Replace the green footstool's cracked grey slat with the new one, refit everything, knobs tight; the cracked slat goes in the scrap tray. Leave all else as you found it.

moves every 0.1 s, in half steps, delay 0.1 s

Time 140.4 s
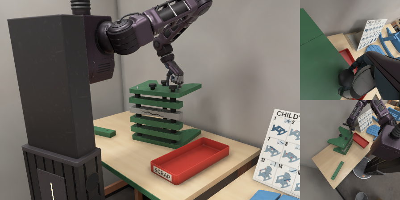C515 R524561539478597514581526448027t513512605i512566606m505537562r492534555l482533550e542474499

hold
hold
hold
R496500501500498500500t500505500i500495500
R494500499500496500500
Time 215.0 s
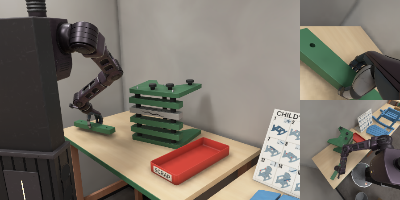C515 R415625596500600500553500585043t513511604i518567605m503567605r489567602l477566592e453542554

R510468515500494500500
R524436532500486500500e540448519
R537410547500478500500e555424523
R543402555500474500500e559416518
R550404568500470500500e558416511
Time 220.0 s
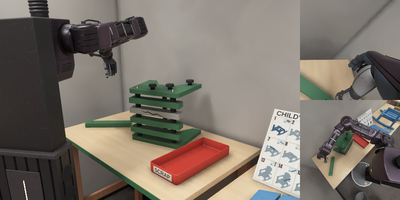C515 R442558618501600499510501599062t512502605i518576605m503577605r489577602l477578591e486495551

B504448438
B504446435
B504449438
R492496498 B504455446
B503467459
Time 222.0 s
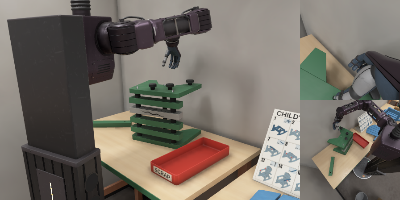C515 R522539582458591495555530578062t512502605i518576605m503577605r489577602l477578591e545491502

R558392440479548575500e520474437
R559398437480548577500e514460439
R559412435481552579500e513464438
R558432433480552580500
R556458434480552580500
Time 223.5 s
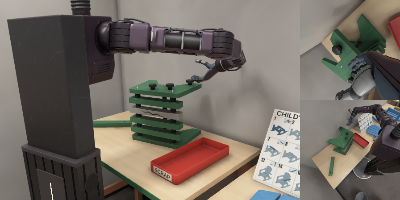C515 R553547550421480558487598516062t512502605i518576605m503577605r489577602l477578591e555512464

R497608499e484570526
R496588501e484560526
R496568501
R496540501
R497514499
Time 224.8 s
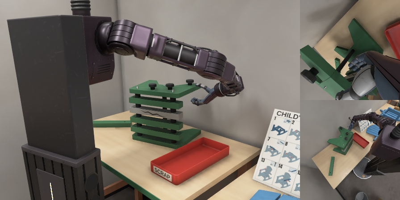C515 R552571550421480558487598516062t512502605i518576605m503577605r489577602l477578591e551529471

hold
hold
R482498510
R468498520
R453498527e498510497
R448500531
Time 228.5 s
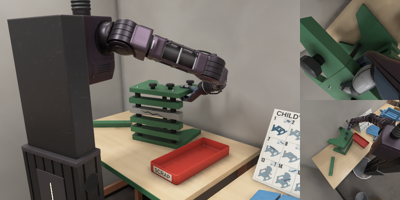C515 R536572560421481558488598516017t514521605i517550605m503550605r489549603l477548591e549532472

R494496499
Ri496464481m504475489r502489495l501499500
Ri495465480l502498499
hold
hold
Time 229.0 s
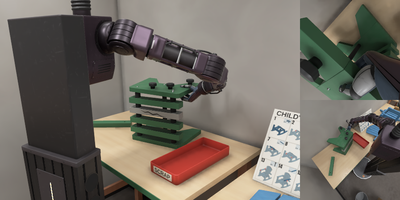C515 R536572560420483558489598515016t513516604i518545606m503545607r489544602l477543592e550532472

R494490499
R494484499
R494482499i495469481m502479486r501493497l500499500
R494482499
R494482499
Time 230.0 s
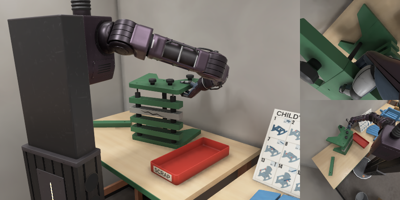C515 R536567560420482558489598515016t513515604i518544606m503544607r489544602l477543592e551529470

R496482501
R497482499m502478486l501498499
R494482499
R494482499
R494484499
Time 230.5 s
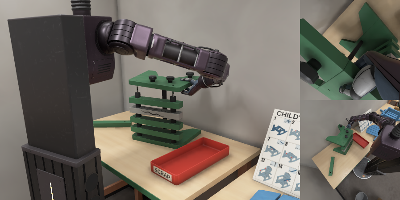C515 R536563560420481557487598516016t513515604i518544606m503544607r489544602l477543592e551528470

hold
hold
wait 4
R493494497
hold
R496494498502502506500t504538486m502477485
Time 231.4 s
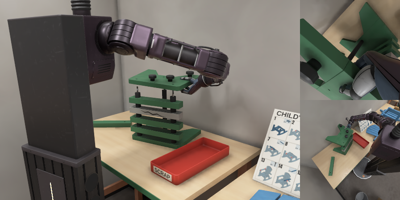C515 R536562560420481557487598516016t513515604i518544606m503544607r489544602l477543592e551528469

hold
hold
R494490499
R494480499501500504500
R496470501497500502500
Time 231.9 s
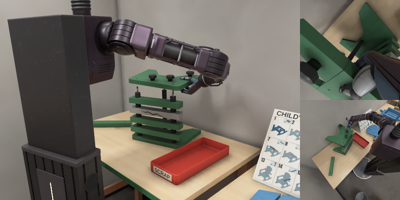C515 R536562560421481558487598515016t513515604i518544606m503544607r489544602l477543592e551528469

R497462502494498502500
R497462502492498503500
R497464502492500503500
R496474501m502477484r501494498
hold
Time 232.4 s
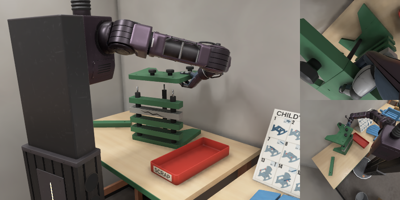C515 R536555561420486558490599509016t513515604i518543606m503544607r489544602l477543592e553523469

hold
hold
B499501501
B496505507
R494494499 B489513517
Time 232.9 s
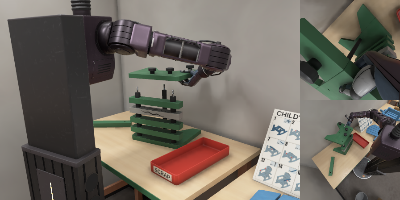C515 R536554561420487559490599508016t513515604i518543606m503544607r489544602l477543592e553522469

B480522529
B473530539
Ri495469480m503476483r501493497 B467537548
B461542556
B456546562
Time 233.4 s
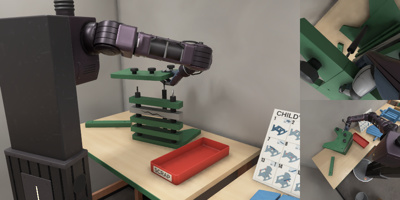C515 R509554569414487549489599507016t513515604i518543606m503544607r489544602l477542592e536522479

B454548566
B454549567
B454548566
B456546562
B460542558
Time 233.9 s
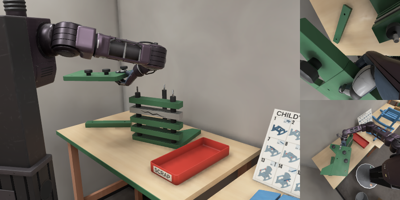C515 R450554574405487527488599504016t513515604i518543606m503543607r489543602l477542592e498522493

R501496497502500506500 B465538551
B472531542
R502496499 B479524532
Rm503475482 B486515521
B494507509
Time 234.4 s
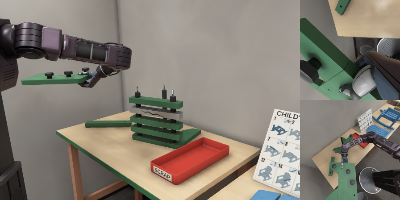C515 R407554569401487510488599502016t513515604i518543606m503543607r489543602l477542592e468522498

hold
hold
hold
hold
hold
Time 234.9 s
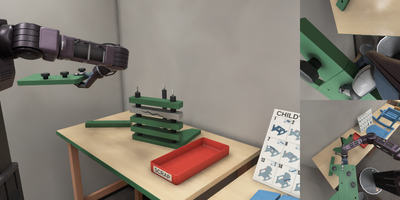C515 R405554568401487509487599502016t513515604i518543606m503543607r489543602l477542592e465522498

hold
hold
hold
hold
hold
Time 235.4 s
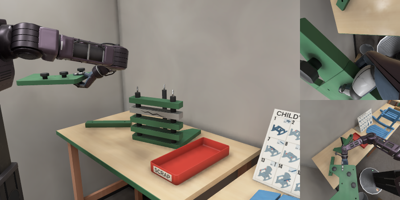C515 R404554568401487509487599502016t513515604i518543606m503543607r489543602l477542592e465522498

R495514486499518506500
R493532476499538506500
R494546467499550506500
R493544466499552506500i496468480m503475481l500499499
R492546467498550504500
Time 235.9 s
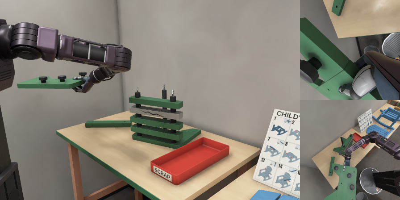C515 R403560565405487529488599504016t513515604i518543606m503543607r489543602l477542592e470523490

R488546469498550504500
R490534475501540504500
R487520482502528506500
R486510487503522508500
R484510487503522508500e491456543
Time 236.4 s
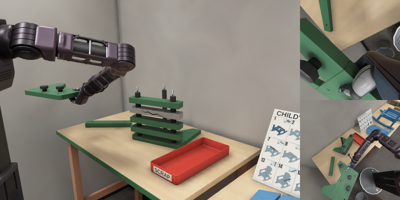C515 R403572560422488562490599507016t513515604i518543606m503543606r489543602l477542591e473521484

R483512485502526506500e485456552
R482522478503538505500t502538486m503474480e478484549
R482536471502548503500e475526534
R487544470502552503500e473560521
R488542472502552503500e466572521
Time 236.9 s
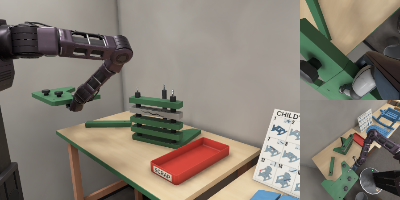C515 R402580557443488581492599509016t513515604i518543606m503543606r489543602l477542591e469516495

R489544474504552502500e457576525
R487544475504552502500e447584522
R486544476505552504500e446594506
R487546477505550504500e446602489
R488544479507546503500e448604468
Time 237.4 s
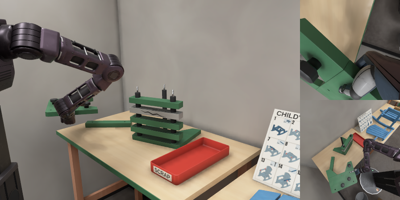C515 R400593550484491598497600509016t513515604i518543606m503543606r489543602l477542591e458535501

R486544480507542503500e452616431
R489554481507542503500e441628397
R494572480506544501500e421624389
R496582481506538498500e412598408
R495580486506528498500e414572433
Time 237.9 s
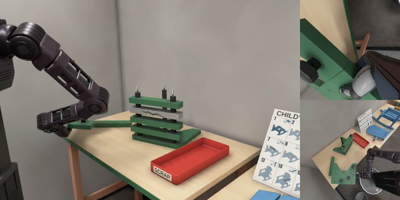C515 R399608546523492597500600508016t513515604i518543606m503543606r489543602l477542591e443563484

R497572492507516500500e430548451
R498564497507508500500e439536462
R499552498e450526469
R497542499507500500500e458520478
R498526501e472514488
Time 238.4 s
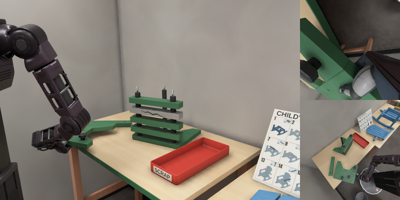C515 R399627543538492592502600507016t513515604i518543606m503543606r489543602l477542591e427575470

Re485506496
hold
hold
hold
R499496498
R499500498508498497500
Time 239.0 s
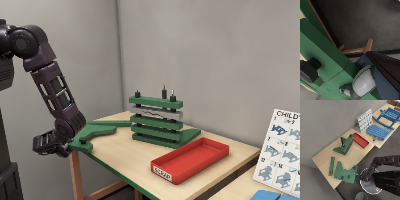C515 R399631544538492592502600508016t513515604i518543606m503543606r489543602l477542591e424577469

R499504498
R497506499508500497500
R497508499508502497500
R499508498507500495500
R500506500507500495500
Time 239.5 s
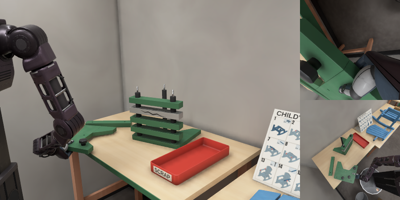C515 R399633544538491592503600509016t513515604i518543606m503543606r489543602l477542591e422577469

R500506500508500497500
R499506498508500497500
R499506498509500496500
R499506498
R500506500508500497500
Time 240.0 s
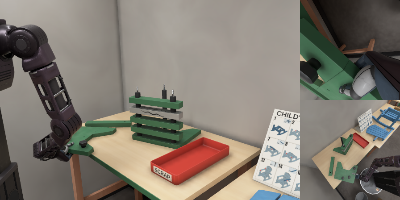C515 R399636544537489592506599510016t513515604i518543606m503543606r489543602l477542591e420578469

R499502498507500495500
hold
hold
R498496497t502534490i497475485m502481487r501496499
R497496495504500495500t501513498i499490495m501491495r500498499l501500500
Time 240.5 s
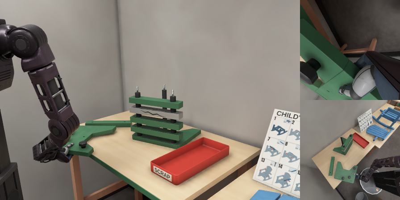C515 R399637544537486592508599512016t513514604i518542605m503542606r489543602l477542591e418578470

Rt500499500i500501500m500501500r500501500l500501500
R497496495t500497500i500502500m500502500r500503500l500502500
R496498483t499495499i500503500m500504499r500505500l499505500
R490500468t499489499i499520498m500517498r500521500l499517501
R485500454t500479499i499534497m500532497r500529500l500527502
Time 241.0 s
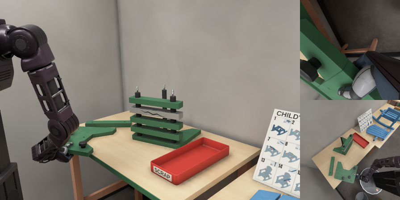C515 R399636542537485592510599513024t513510604i518547606m503546607r489546603l477544591e418578469

R481500445t500481500i499533499m500533499r500532499l499529499
R479500434t500492501i500520500l500522496e495506447
R475494429t500503501i500507500l501510496e491506431
R480468443m500502500l501507497e498502423
R489438466i500499500e508496427
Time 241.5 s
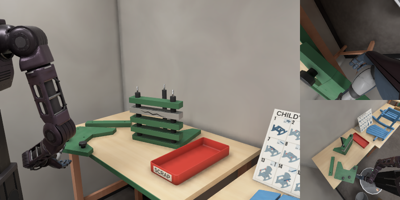C515 R394636528536484592510599513079t513492604i517583605m503582605r489582602l476579590e417579458

R496428488e506492435
R499434498t500501500e500492444
R498458501e496496466
hold
hold
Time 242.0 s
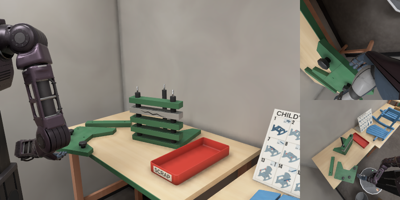C515 R393622523537484592510599513074t513496604i517583605m503583605r489583602l477583588e418578443

hold
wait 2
R499500503
R499502506
hold
hold
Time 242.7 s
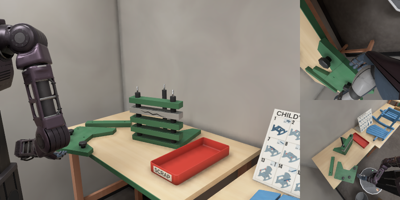C515 R393622523537484592510599514074t513496604i517583605m503583605r489583602l477583588e418578443

R498500501
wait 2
R498474501
R498438501e500494468
R497414499e489490449
R499410498e482490449
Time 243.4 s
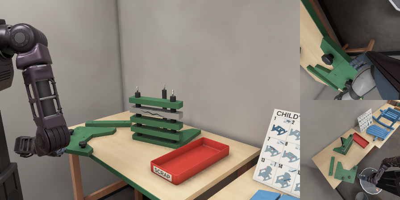C515 R393616524536484592510599514074t513496604i517583605m503583605r489583602l477583588e418578440

R500434500
R498468501
R498492501
hold
hold
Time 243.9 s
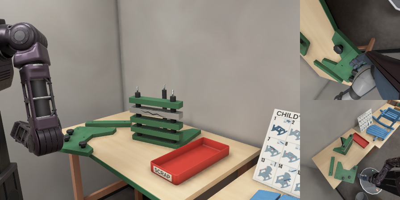C515 R393603524537484592510599513074t513496604i517583605m503583605r489583602l477583588e416576434

B501499498
B506497486
B515492469
B523488452
B527485442
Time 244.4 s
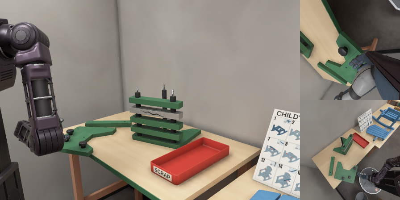C515 R400603525542483589511598513074t513496604i517583605m503583605r489583602l477583588e417576434

B526485443
B523487451
B515492467
B507497484
B506498486
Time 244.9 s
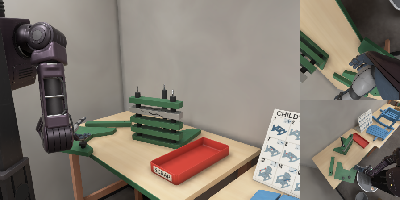C515 R422603530556484581513599511074t513496604i517583605m503583605r489583602l477583588e423576437

B514496472
B523493454
R506504508 B529491443
B530491442
B526493450
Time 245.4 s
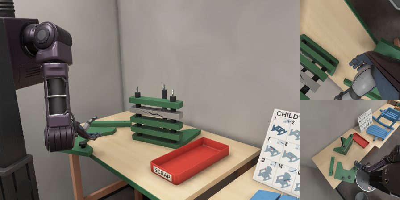C515 R437603531567484572514599509074t513496604i517583605m503583605r489583602l477583588e425576438

B517495466
B507497484
hold
hold
hold
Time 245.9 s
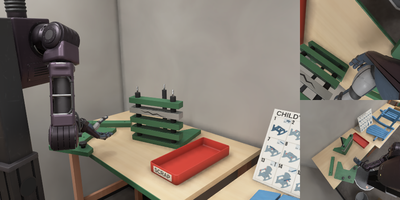C515 R447603530573484566515599508074t513496604i517583605m503583605r489583602l477583588e427576440

hold
hold
hold
hold
R493472507507492495500
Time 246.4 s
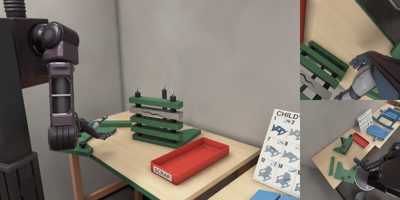C515 R447603530573484566515599508074t513496604i517583605m503583605r489583602l477583588e427576440

R487444514513484491500
R486422522519478485500
R488414528522474480500
R489402537528466473500
R489394547532460468500e572494509
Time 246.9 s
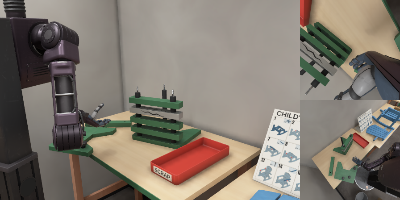C515 R444586535558466574523594525074t513496604i517583605m503583605r489583602l477583588e432575437

R487390555533454460500
R487390558532450451500
R483394560532446441500
R479402561529444433500
R479418558524446425500
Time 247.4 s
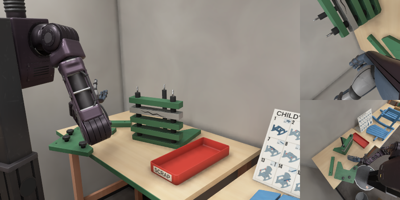C515 R438557549504432573538569562074t513496604i517582605m503583605r489583602l477583588e452573443

R482434554517450420500
R491452550511456417500
R503468549504460412500
R520486547498468409500
R539496546492474408500
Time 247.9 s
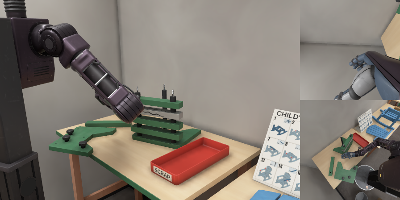C515 R434545561432449552543530585074t513496604i517582605m503583605r489583602l477583588e478560457

R561506543487484407500
R583512540482492408500
R604512530476500409500
R618510523474506413500
R622510511471510420500
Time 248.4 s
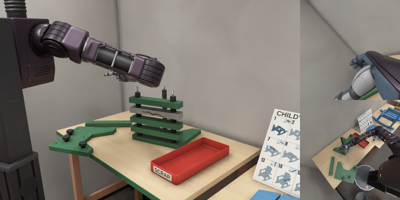C515 R453549570414523546549506587074t513496604i517582605m503583605r489583602l477583588e497533467

R622510501470512426500
R621510489468514430500
R617514480465514432500
R606522468462512434500
R597530457457508435500
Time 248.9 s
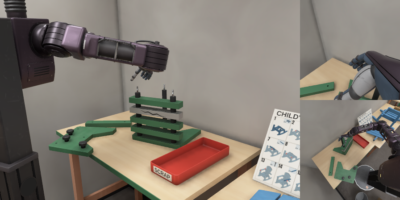C515 R486555568452579538558495581074t513496604i517582605m503583605r489583602l477583588e501520465

R573538451457502442500
R551544450457498449500
R526548453462492459500
R510546462467488467500
R500538476479492480500
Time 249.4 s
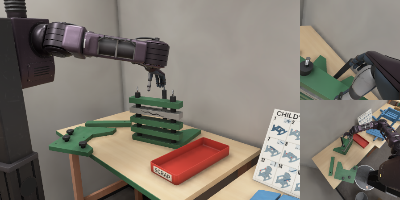C515 R503566555494600507555498583074t513496604i517582605m503583605r489583602l477583588e502517466

R496530491490496492500
hold
R496506501500500500500
hold
hold
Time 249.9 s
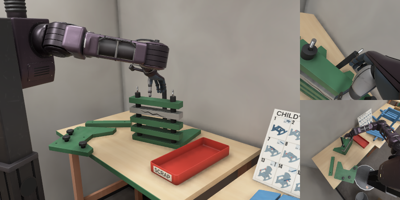C515 R503571553500600500553500585074t513496604i517582605m503583605r489583602l477583588e502519467

hold
R498498501
R498500501t500506500i500494500m500494500r500493500l500495502
R498514501t500512500i500488500m500487500r500487500l500490503
R497530499t500512500i500488500m500488500r500487500l500491503e499502503
R497538499t500511500i500488500m500488500r500488500l500491501e498508504
R497536499t500501500i500499500m500499500r500495500l500493500e498508504
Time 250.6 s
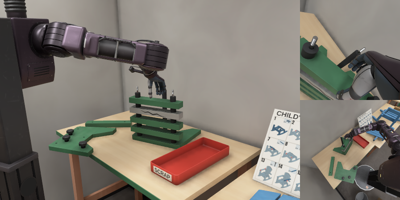C515 R503574553500600500553500585053t513506605i517572605m503572605r489572602l477575591e501519467

R497530499t500506500i500497500m500499500r500495500l500493500e497512502
R499524498t500509500i500496500m500498500r500499500l500495500
R497514499t500511499
Rt501511499i500495500m500497500
Rt501513498i500494499m500497499r501498500
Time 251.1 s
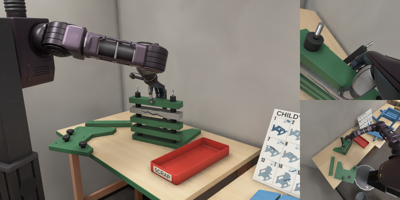C515 R503580553500600500553500585045t512510605i517567605m503568605r489567602l477565592e501522468

Rt501513498i500493499m500496499
Rt501515498i500493499
Rt501516498i500492499r500497500
Rt501517497
R500498500
R500490500500496500500
R500476500
R498460501
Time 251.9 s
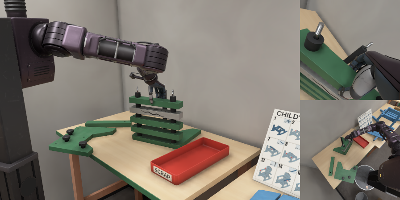C515 R503580553500600500551500586043t513511604i517567605m503567605r489567602l477565591e501521468

R496450501500500500500
R496446501
R497458499
R500476500
R498490501
